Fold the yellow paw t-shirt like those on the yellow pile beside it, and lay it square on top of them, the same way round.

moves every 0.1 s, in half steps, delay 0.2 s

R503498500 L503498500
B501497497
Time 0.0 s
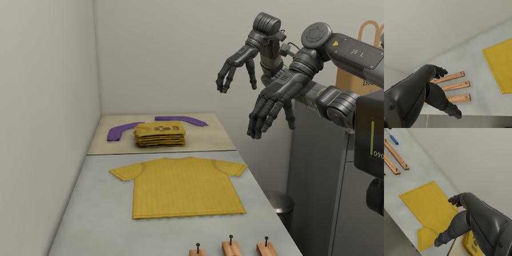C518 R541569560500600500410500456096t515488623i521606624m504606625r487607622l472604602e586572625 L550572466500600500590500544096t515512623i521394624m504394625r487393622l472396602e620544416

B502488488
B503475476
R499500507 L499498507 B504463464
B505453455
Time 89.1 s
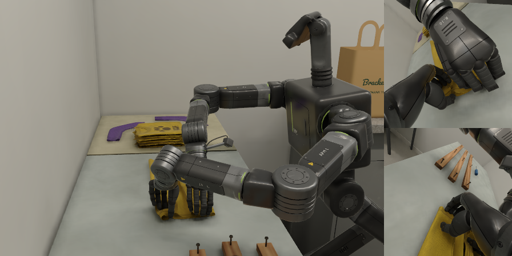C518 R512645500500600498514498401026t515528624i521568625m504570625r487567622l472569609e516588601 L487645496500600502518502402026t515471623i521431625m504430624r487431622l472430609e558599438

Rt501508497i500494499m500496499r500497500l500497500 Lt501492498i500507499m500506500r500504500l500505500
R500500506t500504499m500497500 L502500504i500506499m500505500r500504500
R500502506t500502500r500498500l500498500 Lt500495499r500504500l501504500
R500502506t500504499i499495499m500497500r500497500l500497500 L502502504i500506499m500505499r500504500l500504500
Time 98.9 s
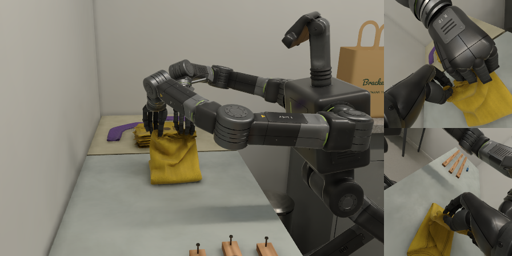C518 R500611573500600499515499401000t516544622i522558626m504556625r487551622l473553609e534578660 L475611567500600501519501402001t515458622i520443625m504442625r487447622l472446609e530579488

R498526528 L499526527
R498528528 L499530527
R498530528e516508518 L499532530e499508530
R498536528 L498536528e499502530
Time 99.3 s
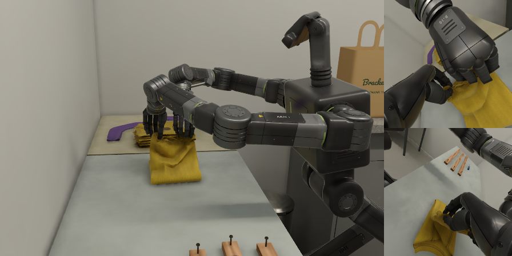C518 R500616579500600499515499401000t516544622i522558626m504556625r487551622l473553609e537581663 L474616573500600501519501402001t515458622i520443625m504442625r487447622l472446609e530581493

R499538527 L498536526e501506528
R499540524 L499538521e499516527
R499538518 L499538518
R497540514 L500540514
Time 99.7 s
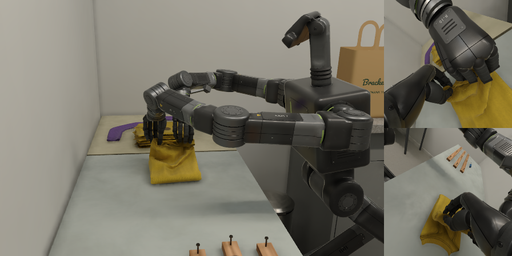C518 R499622584501600499515499401000t516544622i522558626m504556625r487551622l473553609e540583667 L474622579500600501519501402001t515458622i520443625m504442625r487447622l472446609e529582499

R499538513 L500538511
R500534508 L500534508
R502532507 L500532506
R502528504 L502528504
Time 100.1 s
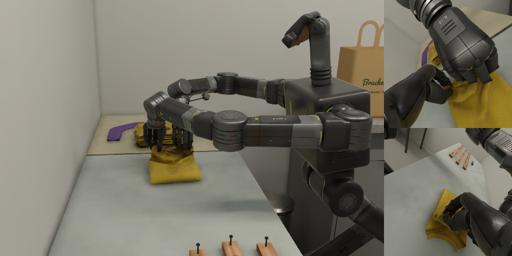C518 R498632588501600499515499401000t516544622i522558626m504556625r487551622l473553609e542586669 L473632582500600501519501402001t515458622i520443625m504442625r487447622l472446609e530586502

R501522501 L503522503
R501512499 L503510500
hold
hold
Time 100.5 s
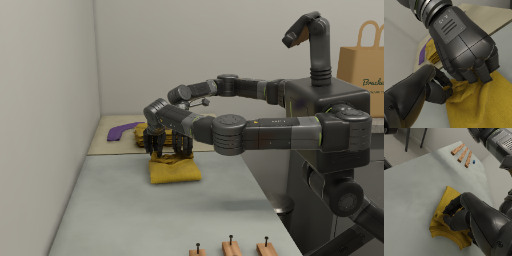C518 R498637589501600499515499401000t516544622i522558626m504556625r487551622l473553609e543589669 L473637584500600501519501402001t515458622i520443625m504442625r487447622l472446609e530590504

L501498499
hold
hold
hold
hold
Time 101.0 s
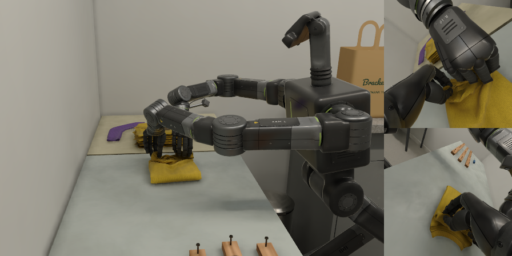C518 R498638589500600499515499401000t516544622i522558626m504556625r487551622l473553609e543589669 L473638584500600501519501402001t515458622i520443625m504442625r487447622l472446609e530590504

R501496501 L503498500
Rt501511495i498489496m500496498r500502500l500502500 Lt502488496i500509497m500505498r500499500l500498500
R502496504t500499500i499497499m500501500r500506500l500506500 L503498503t500499500i501502499m500501499r500495500l500494500
R502498504t499492502i499501500m500503500r500508500l500506500 L503496503t500507502i501498500m500498500r501492500l500494500
R502498504t499487502i499506500m500507500r501509500l500507500 L503496506t499512502i501494500m500495500r501491500l500493500
R502496504t500490502i500503500m500503500r500504500 L503496506t499509501i500496500m500498500r500496500l500496500
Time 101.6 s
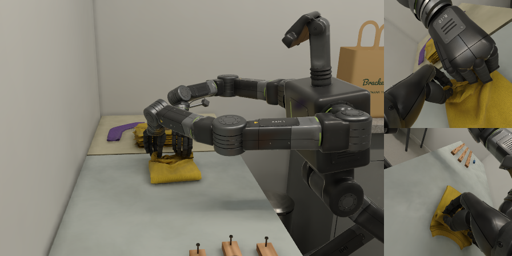C518 R498637590500600499515499401000t516543622i521558626m504557625r487554622l473555609e543589670 L473638584500600501519501402002t516459623i520442625m504441625r487446622l472443609e530590505

R502496507t500491501i500506500m500506501r500507500l500508500 L502496507t500510500i500493500m500494500r500494500l500492500
R500496508t500498500i500501500m500501500r500503500l500504500 L502496507t500502500i500498500m500498500r500498500l500497500
R502496510t500494500i500507500m500507500r500507500l500508500 L500494508t500506500i500494500m500494500r500493500l500493500
R502494510t500499500i500501500m500501500r500501500l500502500 L502494510t500502500i500498500m500497500r500497500l500497500
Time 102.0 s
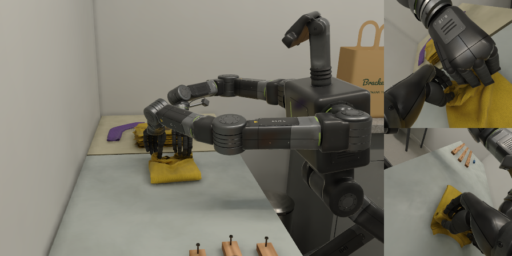C518 R498637591500600499515499401017t515531625i521562626m504562625r487562622l472563609e544589670 L473638585500600501519501402018t515470624i521437625m504437625r487437622l472436609e530590506

R500494511t500494500i500506500m500506500r500506500l500506500 L502494510t500506500i500494500m500494500r500493500l500493500
R500494511t500499500i500501500m500501500r500501500l500501500 L502494513t500502500i500498500m500498500r500498500l500498500
R500494511t500494500i500507500m500507500r500507500l500507500 L500492511t500506500i500494500m500495500r500495500l500495500
R500492511t500499500i500501500m500501500r500501500l500501500 L502490510t500502500i500498500m500498500r500498500l500498500
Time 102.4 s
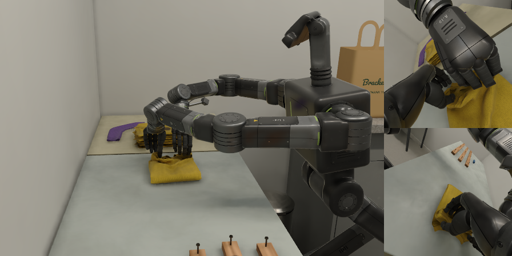C518 R498637593500600499515499401025t515527625i521567626m504567625r487567622l472569609e545589671 L472637588500600501519501402027t515474624i521432625m504432625r488431622l472429609e530590509

R500486511t500494500i500505500m500505500r500505500l500505500 L502486510t500504500i500496500m500496500r500496500l500496500
R500480511t500499500i500501500m500501500r500501500l500501500 L502482510i500498500r500498500
R500476508t500496500i500504500m500504500r500504500l500504500 L500476508t500503500i500497500m500497500r500497500l500497500
R500474506t500499500i500501500m500501500r500501500l500501500 L503472506
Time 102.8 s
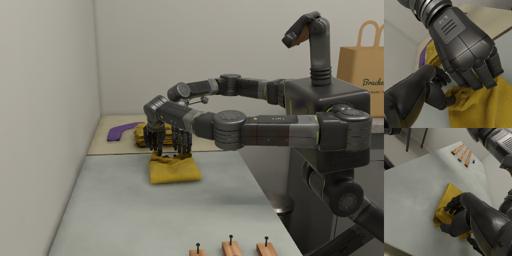C518 R497636596500600499515499401034t515523625i521571626m504571625r487572622l472574609e546589672 L472636590500600501519501402036t515478624i521427625m504428625r488427622l472425609e531589513

R503470500t500497500i500503500m500503500r500502500l500503500 L503470500500496500500t501502500
R504466496i500501500m500501500l500501500e494484497 L506466494500492500500i500499500m500499500l500499500
R503460491i500502500m500502500r500502500l500502500e494482497 L505460486500490500500e495472476
R503456489e493482493 L509456479500490500500t500501500r500499500
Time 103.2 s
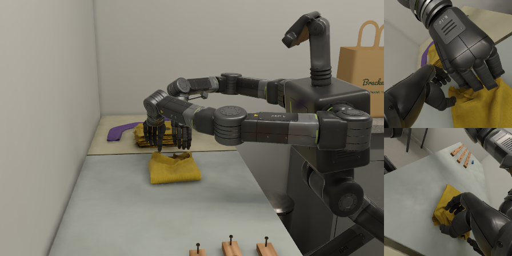C518 R497631598500600499515499401040t514520625i521574626m504574625r487575622l472577609e547587673 L472631592500600501519501402042t515481624i521425625m504425625r487424622l472422609e531586515

R504450484t501499500 L509450473499490499500
R507452481 L512452473499492499500
R503468486 L508468480500494500500
R501486493
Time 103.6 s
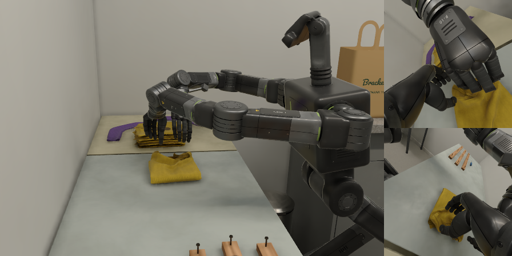C518 R497623596500600499515499401043t515518625i521576626m504576625r487577622l472579609e546584672 L473623589500600501526501404043t515482624i521424625m504424625r487423622l472422609e530580508

hold
hold
hold
hold
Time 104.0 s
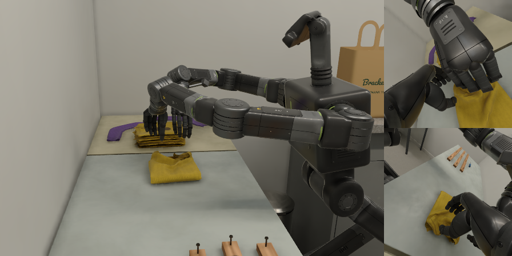C518 R497619594501600499515499401044t515518625i521576626m504576625r487577622l472579609e544583671 L473619586500600501529501404044t515482624i521424625m504424625r487423622l472422609e530578505

hold
R503496497 L501496496
hold
hold
hold
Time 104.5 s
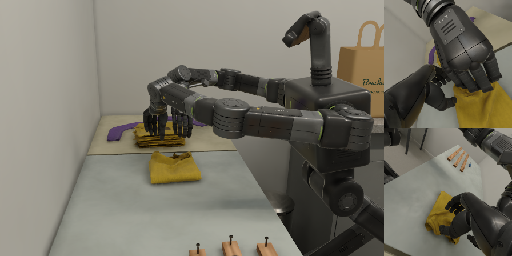C518 R497619594500600499515499401044t515518625i521576626m504576625r487577622l472579609e544583671 L473619586500600501529501404044t515482624i521424625m504424625r487423622l472422609e530578505

L507498484500496500500
L511500469500492500500
L512502453500486500500
L513504452500484500500
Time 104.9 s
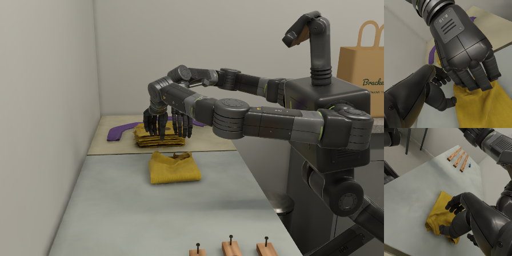C518 R498619594500600499515499401044t515518625i521576626m504576625r487577622l472579609e544583671 L474619585500600500529500404044t515482624i521424625m504424625r487423622l472422609e530578504

L514508450500484500500
R501498499 L514512450500482500500
L516518449499480499500
L517522453499478499500e509492447
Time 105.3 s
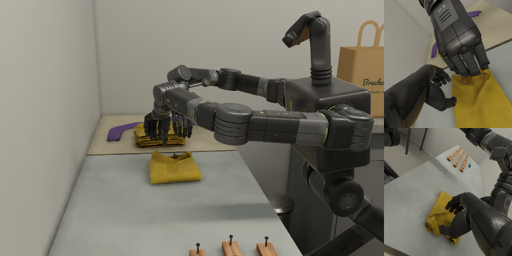C518 R498619594500600499515499401044t515518625i521576626m504576625r487577622l472579609e544583671 L476620576500600500539500408044t515482624i521424625m504424625r487423622l472422609e530578491

L516526457500478500500e509492453
L516528463500478500500
L516532469500478500500
L518540473500480500500
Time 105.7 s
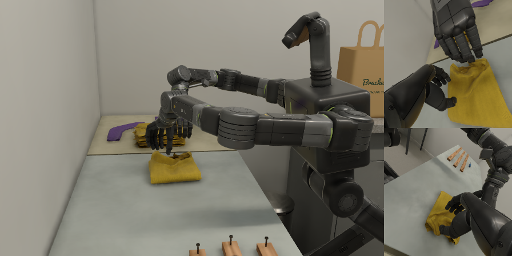C518 R497619594501600499515499401044t515518625i521576626m504576625r487577622l472579609e544583671 L479626566500600500554500416044t515482624i521424625m504424625r487423622l472422609e532577480

L512544481500482500500
L508544489500486500500
L503540494
L503536497
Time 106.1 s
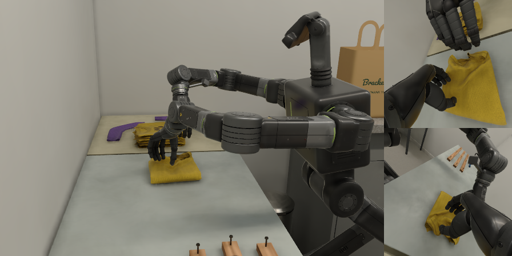C518 R497619594500600499515499401044t515518625i521576626m504576625r487577622l472579609e544583671 L481633562500600500564500423044t515482624i521424625m504424625r487423622l472422609e533578474

L501530499e497512506
L503524500
L501512499
hold
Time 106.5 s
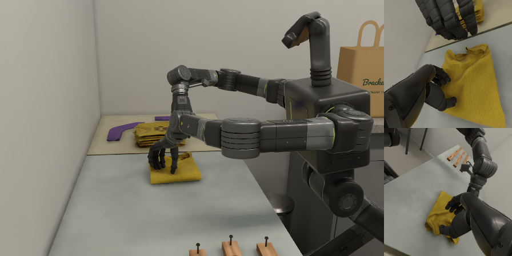C518 R497619594501600499515499401044t515518625i521576626m504576625r487577622l472579609e544583671 L481641561500600500566500425044t515482624i521424625m504424625r487423622l472422609e533581473

hold
hold
Lm501499500
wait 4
L500500500
L500504500
L501506501
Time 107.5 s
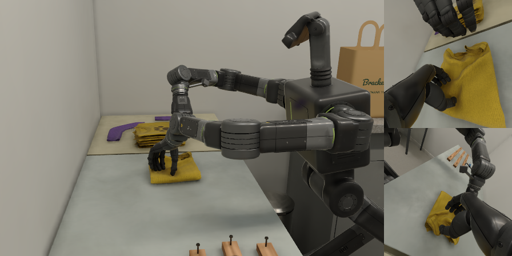C518 R497619594500600499515499401044t515518625i521576626m504576625r487577622l472579609e544583671 L481643561500600500566500425044t515482624i521424625m504423625r487423622l472422609e533582474

L503502500m499500500
hold
hold
L501500499500498500500
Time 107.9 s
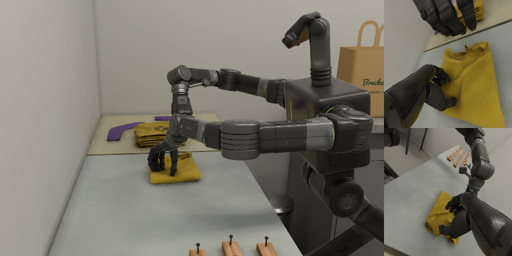C518 R497619594500600499515499401044t515518625i521576626m504576625r487577622l472579609e544583671 L481643561500600500566500425044t515483624i521424625m504424625r487423622l472422609e533582474

Li500499500
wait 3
Lm500499501
Lt500501501
Lm501499501
hold
Rt500503500i500497500m500497500r500498500l500498500
R504504490t500506499m500498499r500497500l500497500 Li500499501m500499500
R504512482t500502500m500498500r500498500l500499500
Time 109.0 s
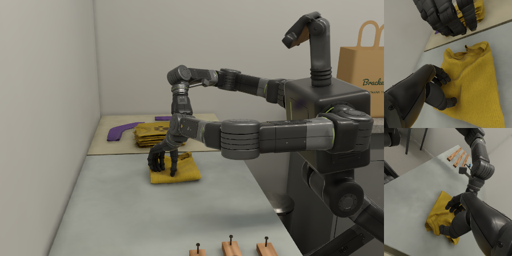C518 R497619594500600499515499401044t515518625i521576626m504576625r487577622l472579609e544583671 L481643561500600500567500426044t515483625i521424625m504424626r488423622l472422609e533582474

R507520476501502501500t500502500i500498500r500496500l500497500 Lt500500499
R505520477t500508499i500495499m500497500r500495500l500495500 Li500499500
R505520477t500504500i500496500m500496500l500496500 Lt500500499
R504520479500502500500i500497500m500499500r500495500l500495500
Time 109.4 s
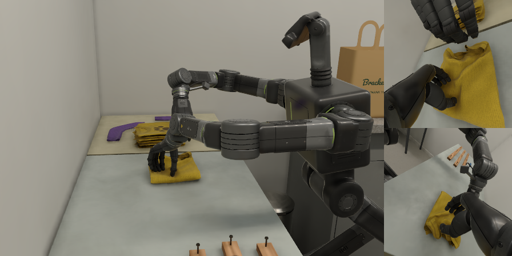C518 R498621591500600499515499401038t515521624i521573626m504574625r487574622l472576609e543584670 L481643561500600500567500426044t515483625i521424626m504424625r488423622l472422609e533582474

R505522480t500508498i500494499m500497499r500497500e494500494
R507522481501502501500t500503500i500496500m500496500r500496500l501496500 Lm499499500
R505522483501502501500t500502500i500497500l501497500 Li500499499
R504524484t500500501i500497500m500496500r500496500l500496500
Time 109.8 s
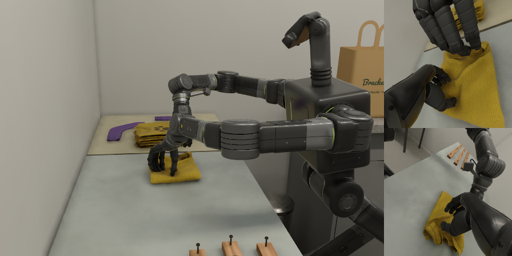C518 R498626587500600499513499401024t515529623i521566625m504570625r487567622l472570609e542585669 L481643561500600500567500426044t515483624i521424626m504424625r488423622l472422609e533582474

R504528484t500502500i500497500m500495500l500497500
R505530486t500503500i500496500m500495500r500496500l500496500
R504528487t500503500m500496500 Lt500499501
R504526490m500499500r500497500l500497500 Li500499501
